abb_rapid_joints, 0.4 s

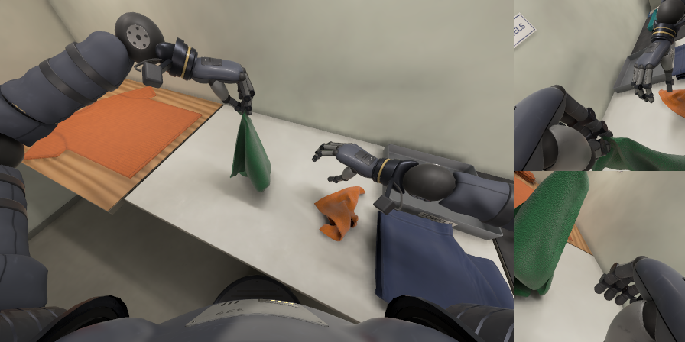R joints 98 87 -115 136 40 -15 41, 449 -201 172, 37 32 -87, 67 56 49, 60, tips 15 9 124, 21 84 125, 4 84 125, -12 85 122, -27 87 109. L joints 93 44 -74 102 118 -53 -26, 505 32 331, 7 -36 -93, -16 92 -36, 0, tips 15 -46 123, 22 -57 127, 5 -47 122, -12 -47 121, -28 -49 109. Torso joints 662. Base. Head 0 52. Camera 126 0 567, 62 0 -78, 0 -100 0
T_ROB_R: MoveAbsJ [98.1,86.7,-115.0,135.8,40.3,-14.7,41.2], vmax, fine, tool0;
T_ROB_R: g_MoveTo 59.7;
T_ROB_R: Set_thumb [14.6,9.4,124.4];
T_ROB_R: Set_index [21.0,84.0,125.3];
T_ROB_R: Set_middle [4.0,84.2,125.3];
T_ROB_R: Set_ring [-12.4,84.7,121.5];
T_ROB_R: Set_little [-27.4,87.1,109.5];
T_ROB_L: MoveAbsJ [92.7,44.4,-73.6,102.1,118.0,-52.9,-25.7], vmax, fine, tool0;
T_ROB_L: g_MoveTo 0.0;
T_ROB_L: Set_thumb [14.9,-46.1,123.3];
T_ROB_L: Set_index [21.9,-56.7,127.2];
T_ROB_L: Set_middle [4.8,-47.0,121.9];
T_ROB_L: Set_ring [-12.4,-47.3,121.3];
T_ROB_L: Set_little [-27.6,-48.8,109.4];
Set_torso [661.9];
Set_base [0.0,0.0,0.0];
Set_head [0.0,51.6];

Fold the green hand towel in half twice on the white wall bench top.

T_ROB_R: MoveAbsJ [98.0,86.7,-115.0,135.7,39.9,-14.7,41.5], vmax, fine, tool0;
T_ROB_R: g_MoveTo 60.1;
T_ROB_R: Set_thumb [14.8,9.9,124.4];
T_ROB_R: Set_index [21.0,83.5,125.3];
T_ROB_R: Set_middle [4.0,83.6,125.3];
T_ROB_R: Set_ring [-12.4,85.3,121.5];
T_ROB_R: Set_little [-27.3,87.0,109.5];
T_ROB_L: MoveAbsJ [97.7,47.8,-73.1,103.9,117.0,-50.8,-17.7], vmax, fine, tool0;
T_ROB_L: Set_thumb [19.9,-78.2,104.7];
T_ROB_L: Set_index [19.1,-31.2,115.6];
T_ROB_L: Set_middle [4.9,-44.7,120.7];
T_ROB_L: Set_ring [-12.4,-48.0,122.1];
T_ROB_L: Set_little [-27.6,-49.2,108.6];
